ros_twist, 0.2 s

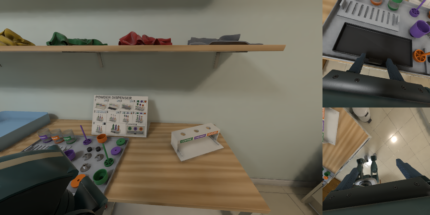R 404 -255 497, 0 0 -100, 0 -100 0, 110. L -49 770 43, 57 32 -76, 50 -87 1, 60. Base. Head 34 27. Camera 105 52 552, 74 50 -45, 56 -83 0

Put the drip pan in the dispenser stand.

right_twist: {linear: {x: 0.000, y: 0.000, z: 0.000}, angular: {x: 0.00, y: 0.00, z: 0.00}}
right_gripper: {position: 0.110}
left_twist: {linear: {x: -0.001, y: -0.001, z: -0.032}, angular: {x: 0.00, y: 0.00, z: 0.00}}
left_gripper: {position: 0.060}
cmd_vel: {linear: {x: 0.000, y: 0.000}, angular: {z: 0.00}}
head: {pan: 0.00, tilt: 0.00}
